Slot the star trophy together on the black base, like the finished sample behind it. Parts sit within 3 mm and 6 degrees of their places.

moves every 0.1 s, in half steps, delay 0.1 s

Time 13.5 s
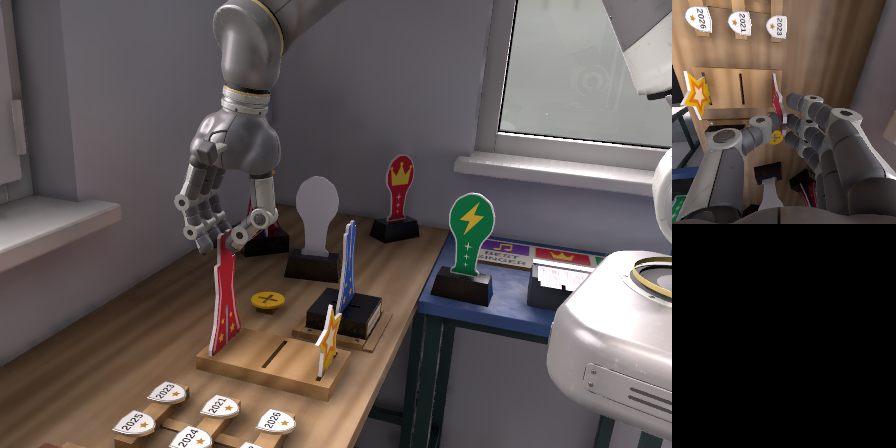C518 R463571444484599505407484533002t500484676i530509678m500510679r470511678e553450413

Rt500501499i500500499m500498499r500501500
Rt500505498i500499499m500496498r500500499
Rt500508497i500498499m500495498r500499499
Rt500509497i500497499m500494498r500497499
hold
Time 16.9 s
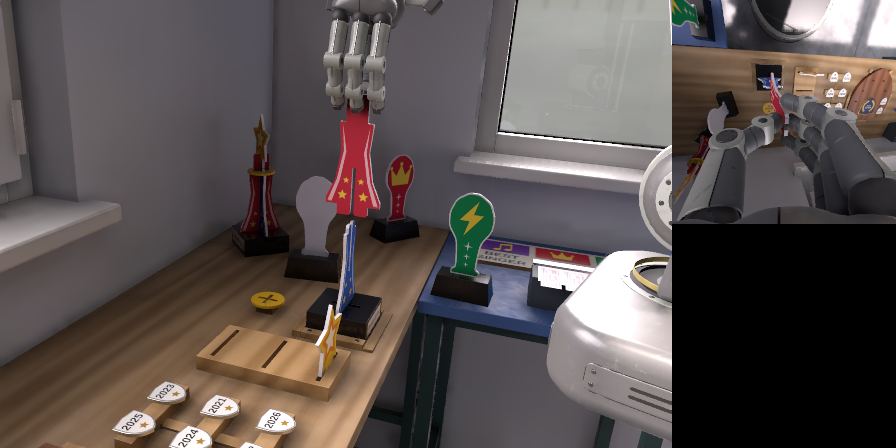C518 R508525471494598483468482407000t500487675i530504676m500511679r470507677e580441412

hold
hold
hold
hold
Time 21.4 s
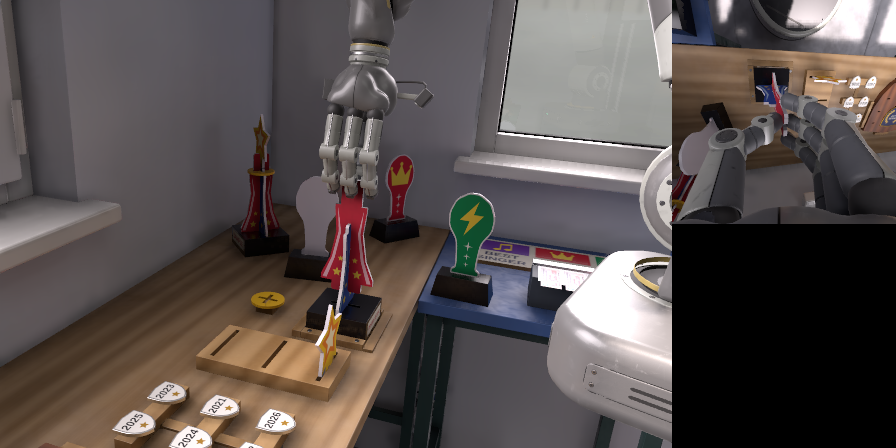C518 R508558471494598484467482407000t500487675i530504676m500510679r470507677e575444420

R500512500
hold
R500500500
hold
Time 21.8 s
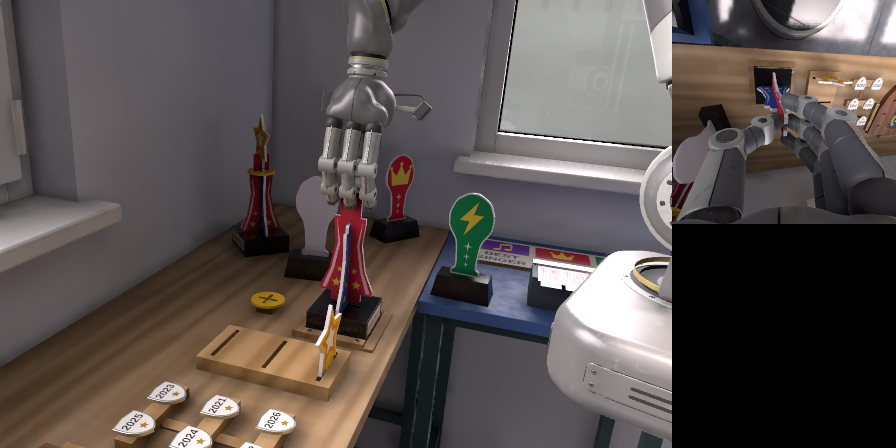C518 R508561471494599484467483407000t500487675i530504676m500510679r470507677e574445421

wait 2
R500502500
R500504500
R500508500
R500508500
R500508500
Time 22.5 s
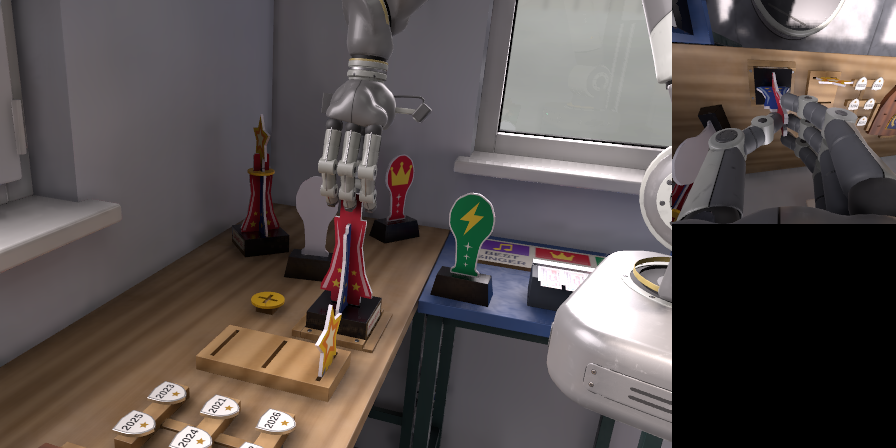C518 R508563471494599484467483407000t500487675i530504676m500510679r470507677e573445422

R502510501
R502512501
R500498500
hold
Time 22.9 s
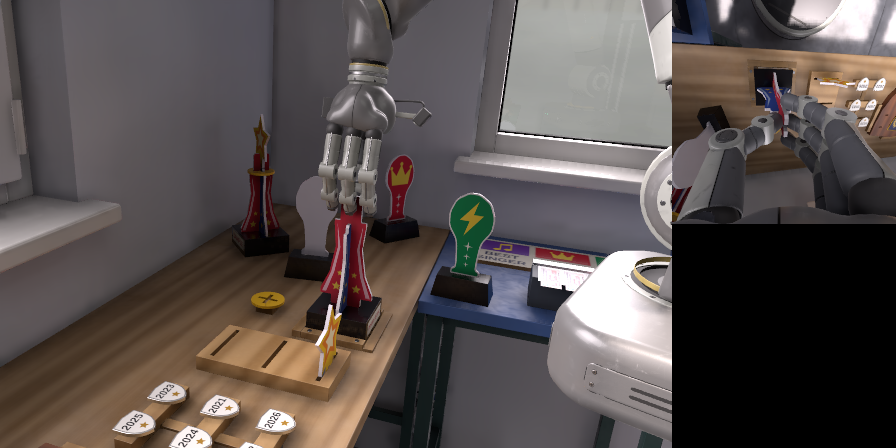C518 R508564471494599484467483407000t500487675i530504676m500510679r470507677e573445422

hold
hold
hold
R500500500
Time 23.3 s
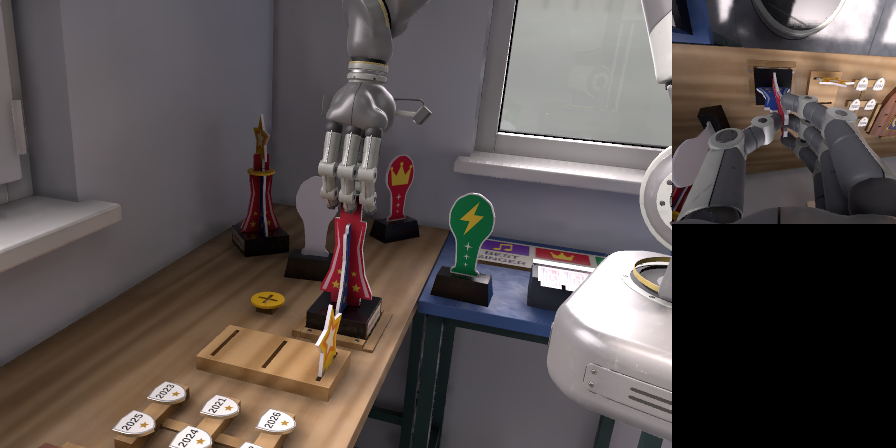C518 R508563471494599484467483407000t500487675i530504676m500510679r470507677e573445422

hold
R500498500
R500494500
R500492500
R500494500
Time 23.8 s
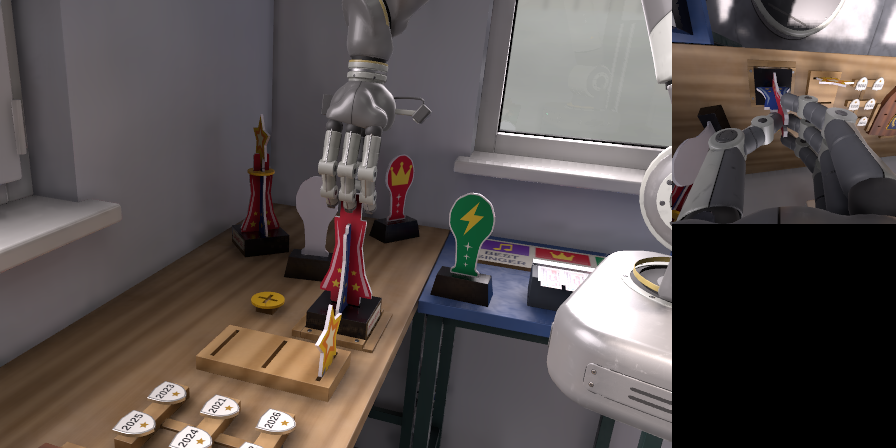C518 R508562471494599484467483407000t500487675i530504676m500510679r470507677e574445422

hold
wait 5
R500502500
R500506500
R500510500
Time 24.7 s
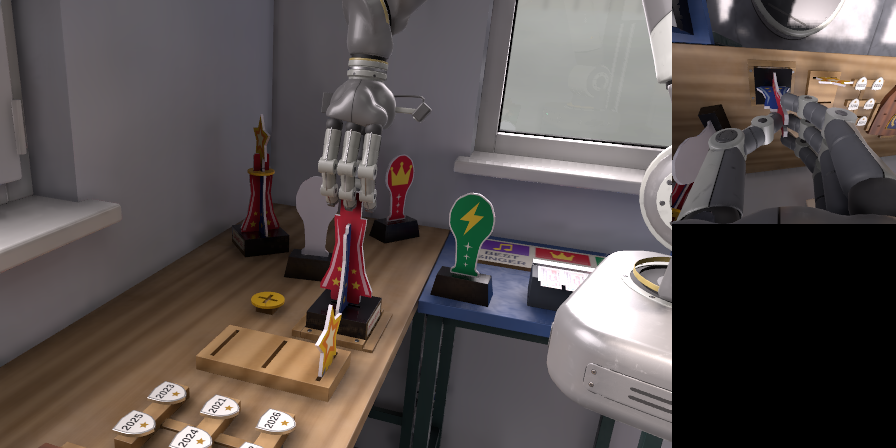C518 R508562471494599484467483407000t500487675i530504676m500510679r470507677e573445422

R500510500
R500508500
R502508501
R502510501
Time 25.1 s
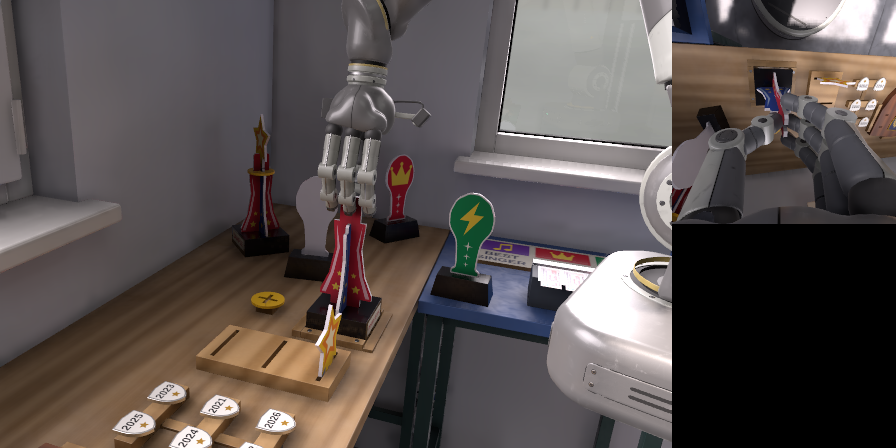C518 R508564471494599484467483407000t500487675i530504676m500510679r470507677e573446423

R500510500
R500510500
R501510498
hold
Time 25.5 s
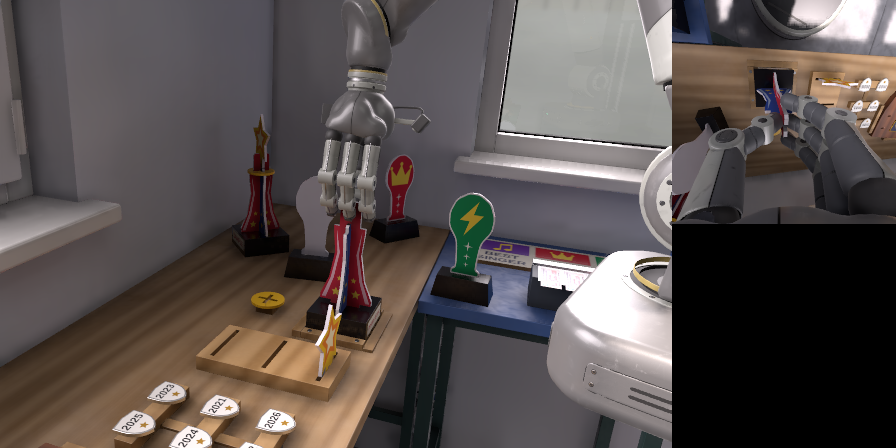C518 R508567471494599484467483407000t500487675i530504676m500510679r470507677e572446423

R500500500
hold
hold
hold
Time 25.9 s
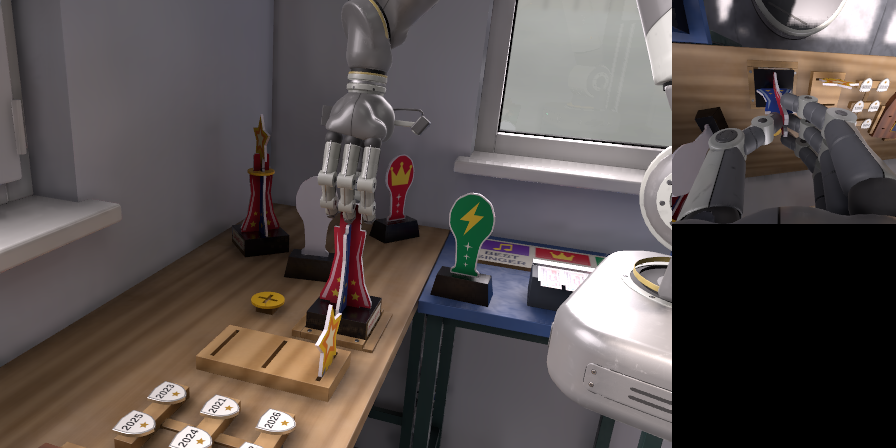C518 R508567471494599484467483407000t500487675i530504676m500510679r470507677e572446423

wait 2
R500498500t500504499m500490496
Rt500502500m500496499
Rt500499500m500501500
Rt500498500i500502500m500502500r500502500
Rt500497499i500504500m500503499r500504500
Rt500496499i500505500m500504499r500505500
Rt500491500i500514501m500510500r500512501
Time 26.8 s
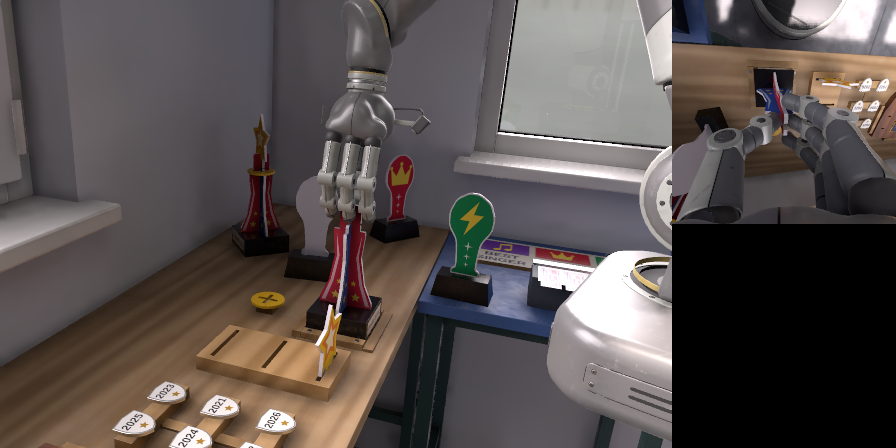C518 R508567471494599484467483407006t500484675i530507676m500514678r470510676e572446423

R500498500t500497500i500508501m500503500r500506501
R500488500t500491501i500514501m500509500r500512501
R500474500t500485501i500518501m500515500r500517501
R499456502t500477501i500525501m500520500r500524501
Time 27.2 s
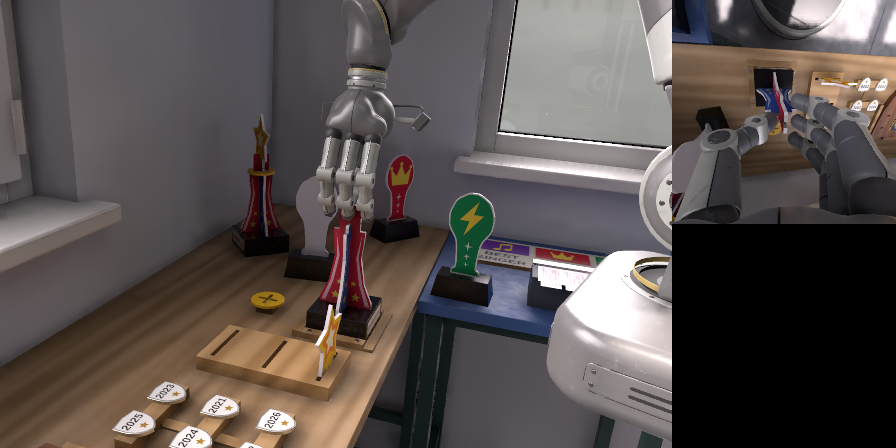C518 R508564471494599484467483407027t500474676i530523678m500524678r470523678e573445422

R494446504t500474500i500527500m500525500r500526500
R480458508500502500500
R462478512500506500500
R443496520499518497500
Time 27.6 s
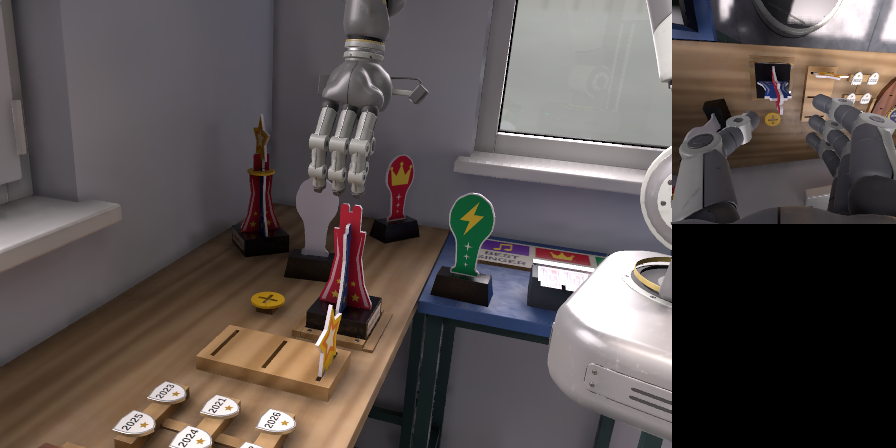C518 R503555473493599485465483408074t500451676i530548678m500548678r470548678e573445421

R426504525500534496500
R427510524502544496500
R438514520504548497500
R447522520504556497500
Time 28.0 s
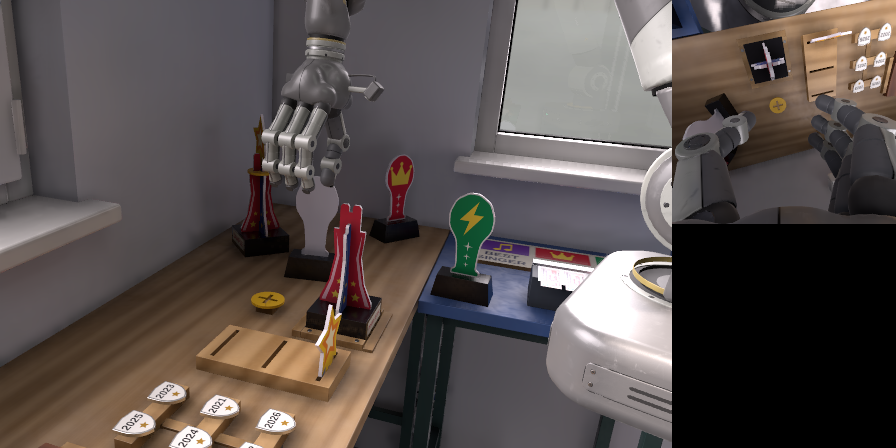C518 R488557478492599488438486423077t500449676i530549678m500549678r470549678e563450427

R450534519502562496500
R457548514502564496500
R467556508505564496500
R479566505505562496500
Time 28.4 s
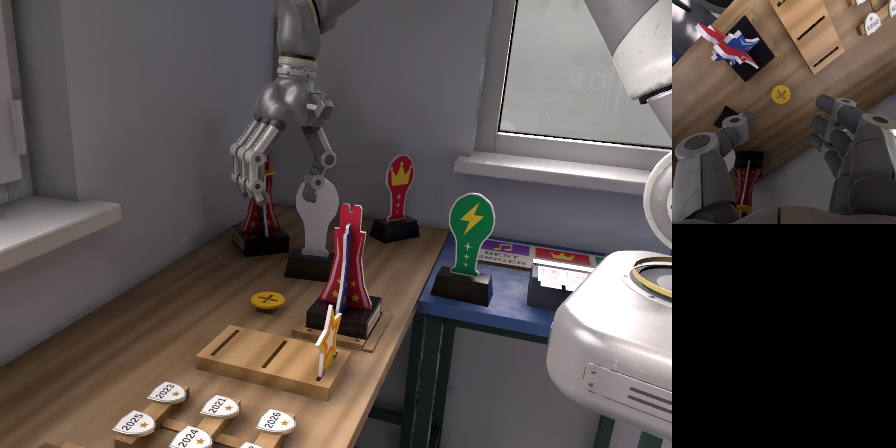C518 R478567481492599493408490461077t500449676i530549678m500549678r470549678e553456429

R487576504504562497500
R492580503504562497500
R496578500503558495500
R496576500502552496500
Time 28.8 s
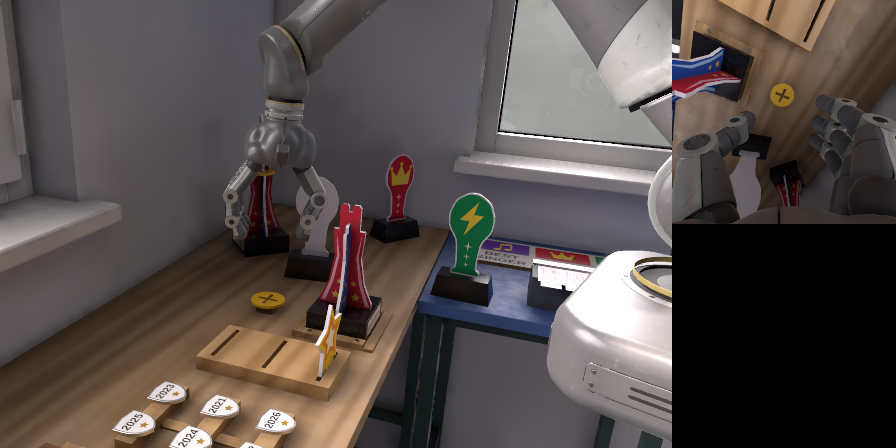C518 R476584481494600498400494507077t500449676i530550678m500549678r470549678e544462429

R495576502504546497500
R496562503503532499500
R497546501502516501500
R500526500500506500500
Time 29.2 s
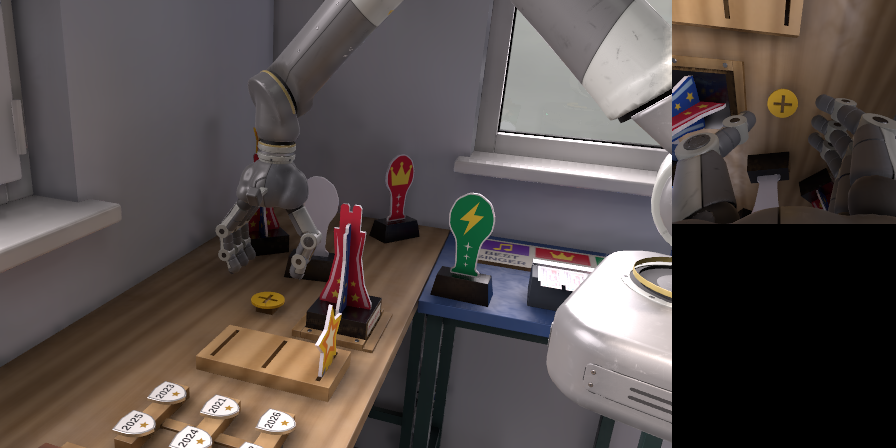C518 R475598482495600501405495532077t500449676i530550678m500549678r470549678e537468430

R500514500500502500500
hold
hold
hold
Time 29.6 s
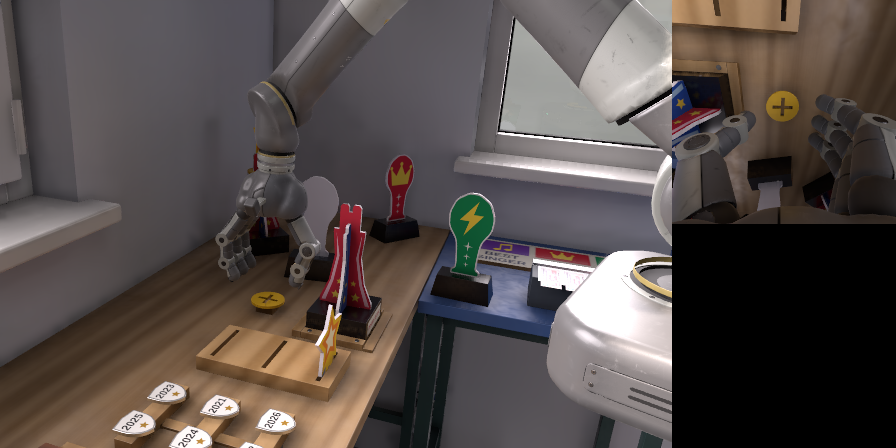C518 R475599482495600501406495533077t500449676i530550678m500549678r470549678e536469430

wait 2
R501508498
R501518498
R500532500
R500542500
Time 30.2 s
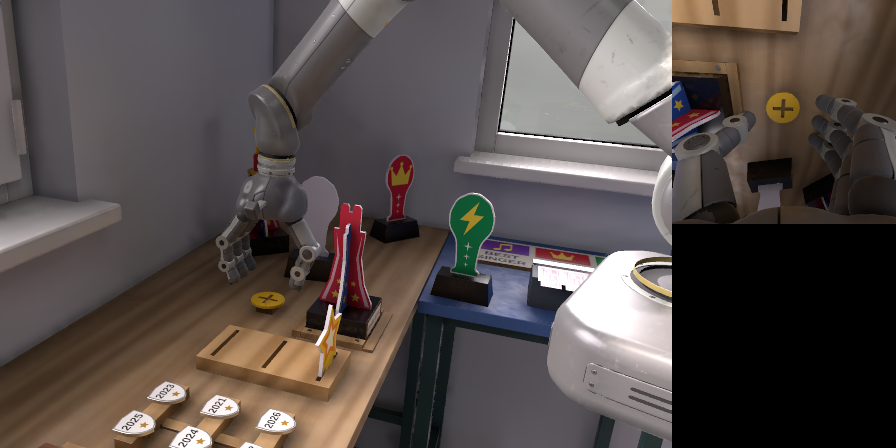C518 R475602482495600501406495533077t500449676i530550678m500549678r470549678e535470431

R500542500
R500532500t500504500i500496500m500496500r500496500
R502520501t500512500i500488500m500488500r500488500
R500510500t500512500i500488500r500488500
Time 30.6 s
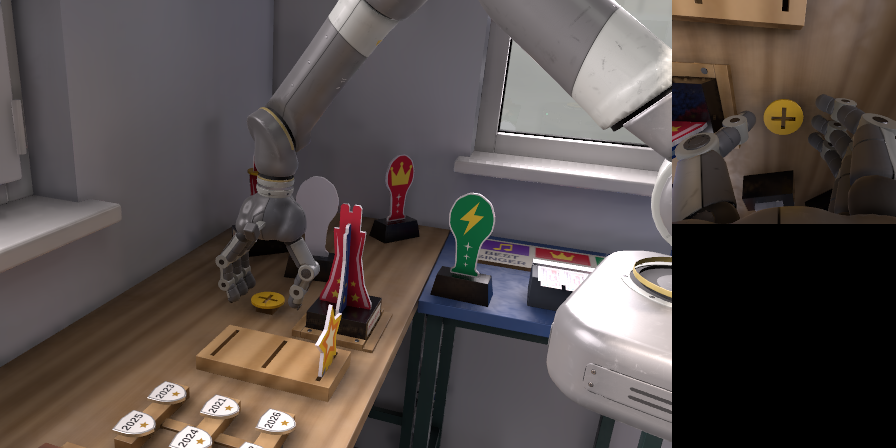C518 R475610482496600501406495533074t500450676i530548678m500547678r470547678e532474433

R500504500t500512500i500488500m500488500r500488500
Rt500512500i500488500m500487500r500488500
Rt500500499i500488500m500499500r500488500
Rt500504499i500501500m500497499r500501500
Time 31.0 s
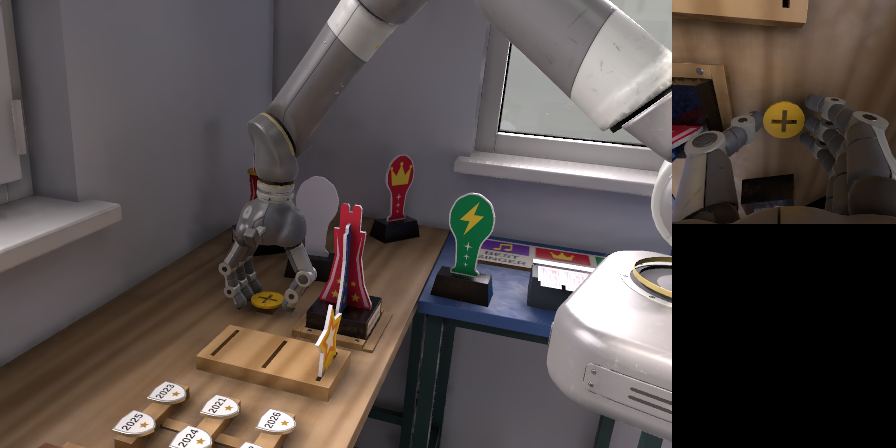C518 R475611482495600501406495533053t500461677i530532678m500538679r470532678e532474433

Rt500510497i500501499m500493497r500501499
Rt500517495i500499498m500489497r500499498
Rt500518495i500496498m500488497r500495498
Rt500516496i500495499m500484497r500495499
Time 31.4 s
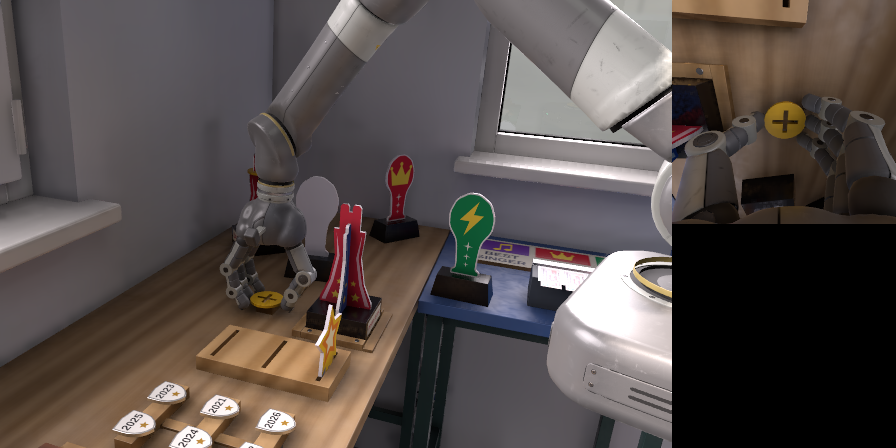C518 R475611482495600501406495533052t500465675i530530676m500540678r470529677e532474433

Rm500481497r500496500
Rt500514497i500497500m500480496r500496499
R501498498r500496499
R503486499
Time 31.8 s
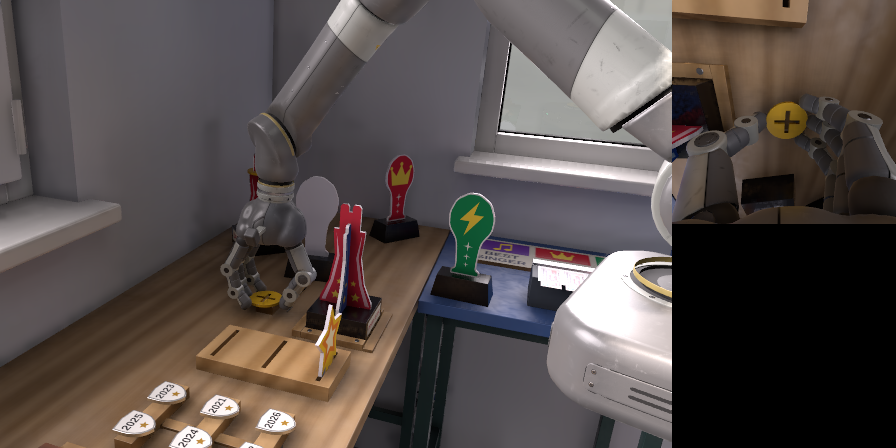C518 R475611482495600501406495533052t500465675i530528676m500541679r470527676e532474433

R504470500
R508444497e516468477
R511420497
R510402494
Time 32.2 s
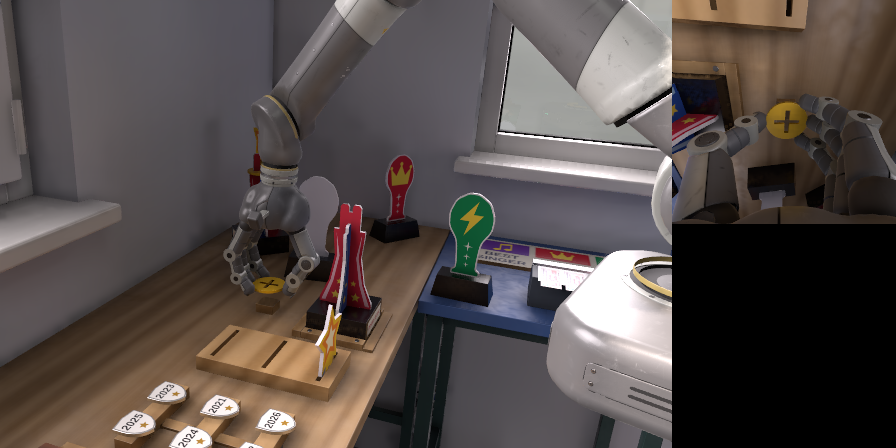C518 R476599481495600501406495533052t500465675i530527676m500540678r470527676e536467429

R513396496
R515394497
R514394494
R514396494
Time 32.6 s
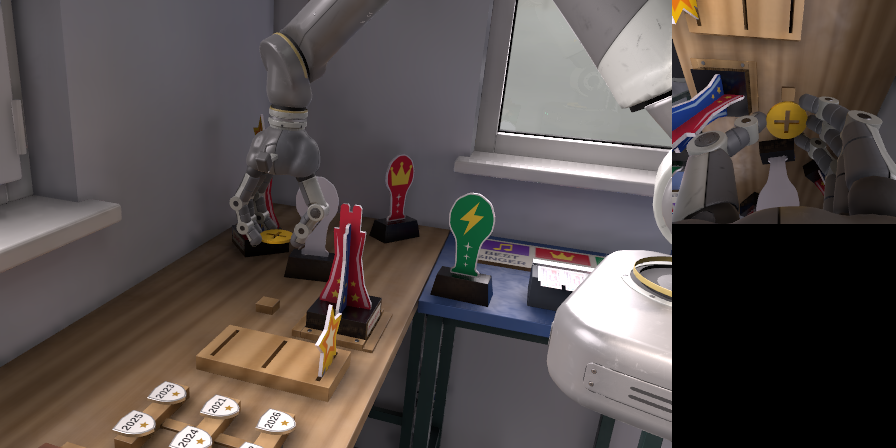C518 R480576480495600502406494533052t500465675i530527676m500540678r470527676e547457422

R519404494
R531424491
R547446483
R566468475500500500500
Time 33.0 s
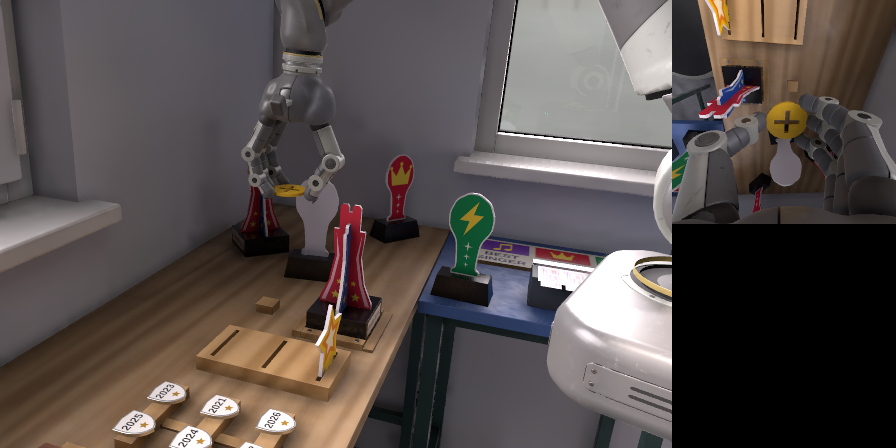C518 R487559478495600501406495533052t500465675i530527676m500540678r470527676e557449416

R583484470501500503500
R587498470
R579508473499500502500
R553518480
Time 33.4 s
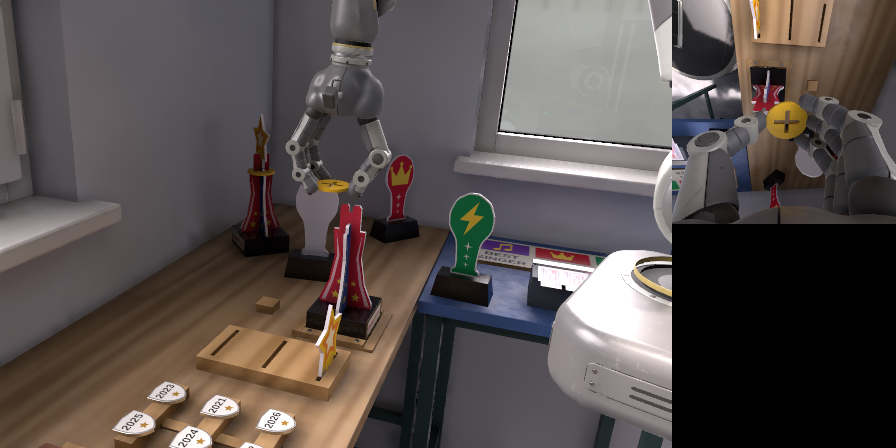C518 R505558471492600502406492533052t500465675i530527676m500540678r470527676e572442409

R529522488
R511518497
R504512500
hold
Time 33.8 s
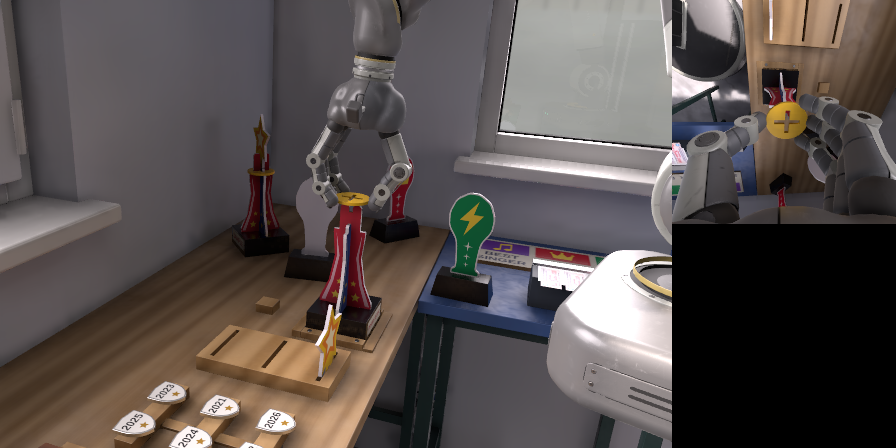C518 R509561470492600502406492533052t500465675i530527676m500540678r470527676e574442408

hold
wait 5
R500502500
R500504500
R500504500
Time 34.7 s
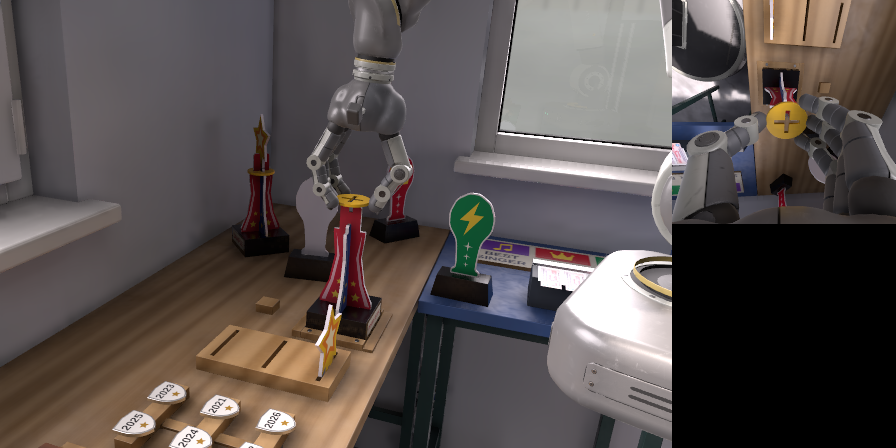C518 R509562470493600502406492533052t500465675i530527676m500540678r470527676e573442409

R500504500
R500504500
R500504500
R500504500
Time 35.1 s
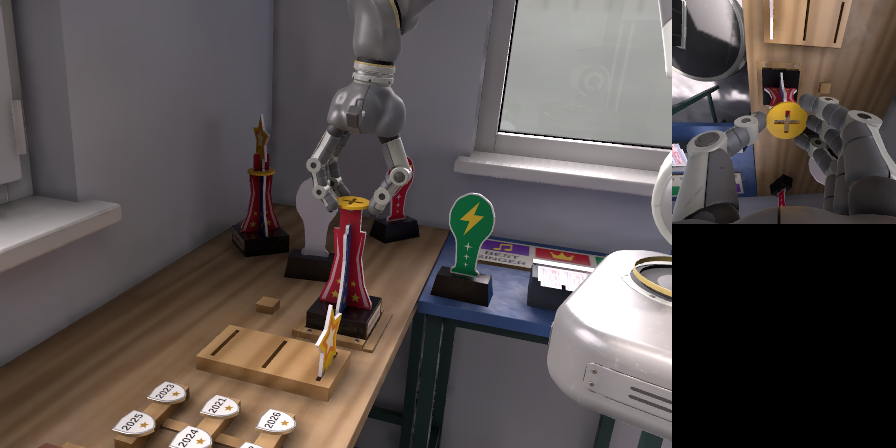C518 R509563470493600502406492533052t500465675i530527676m500540678r470527676e573442409

R500506500
R500506500
R500508500
R500508500t500514497i500497499
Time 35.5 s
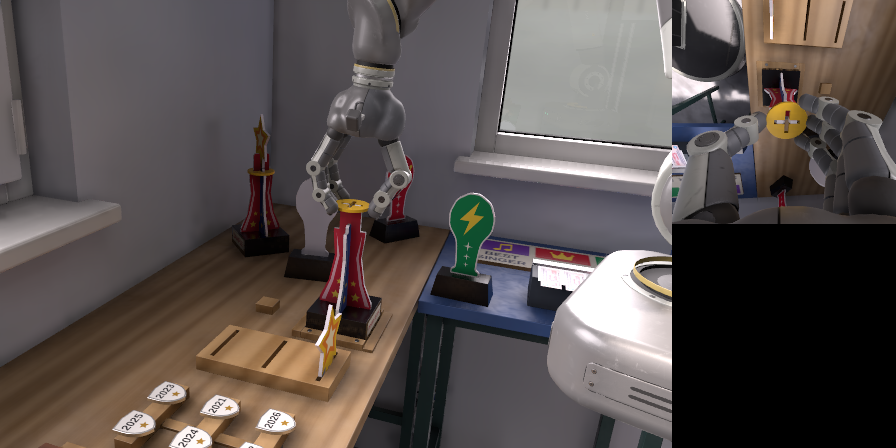C518 R509564470493600502406492533052t500465675i530527676m500540678r470527676e572442409

R500510500
R500510500
R500510500
R500510500
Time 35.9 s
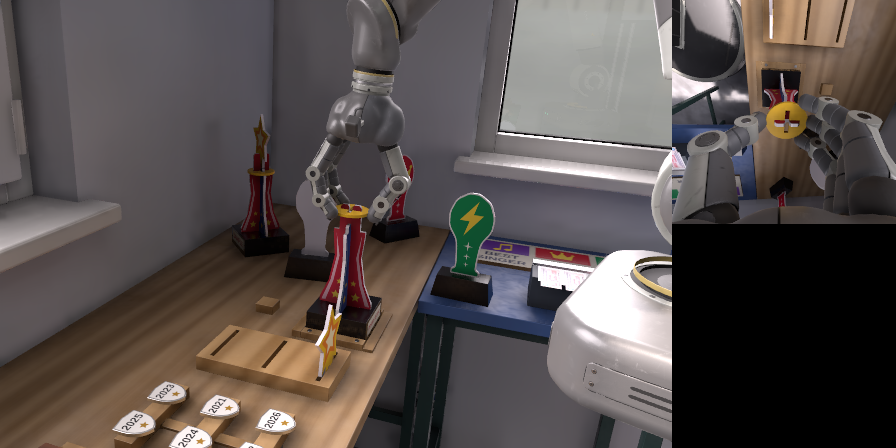C518 R509566470493600502406492533052t500465675i530527676m500540678r470527676e571443410

R500510500
R500510500
R501510498
R501510498
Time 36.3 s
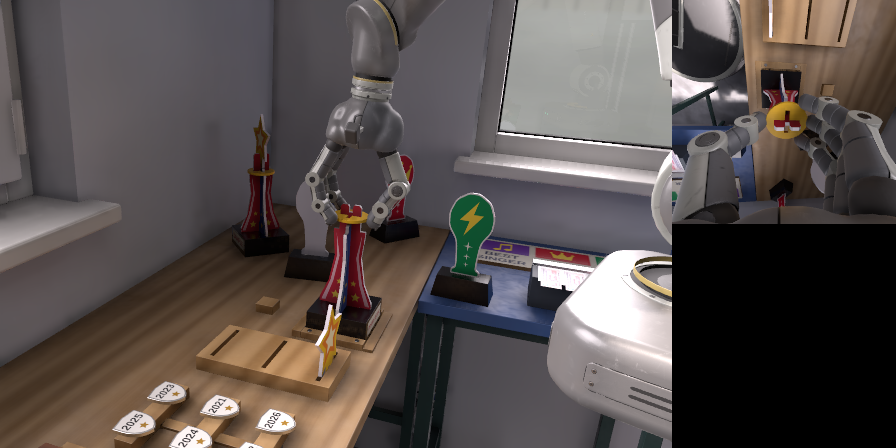C518 R509568470493600502406492533052t500465675i530527676m500540678r470527676e570443411

R500508500
hold
R500504500
R500504500
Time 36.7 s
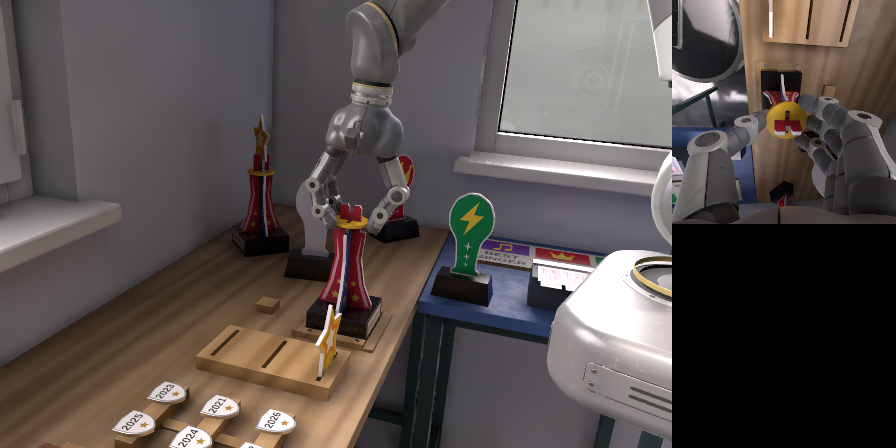C518 R509570470493600502406492533052t500465675i530527676m500540678r470527676e569443411

R500504500
R500504500
R500506500
R500506500
